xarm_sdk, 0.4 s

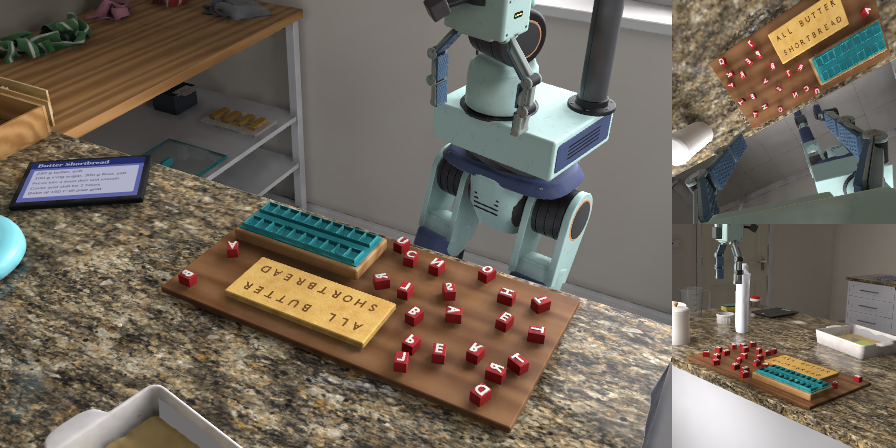R 394 193 306, 0 0 -100, -2 -100 0, 125. Base. Camera 1244 753 785, -59 -59 -55, -70 72 -2
arm.set_servo_cartesian([393.9, 193.5, 305.6, 180.0, 0.0, -1.2])
arm.set_gripper_position(773)
base.move(0.0, 0.0, 0.0)

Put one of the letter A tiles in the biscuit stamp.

arm.set_servo_cartesian([436.3, 123.8, 257.5, 180.0, 0.0, -9.9])
arm.set_gripper_position(357)
base.move(-0.1, 0.0, 0.0)
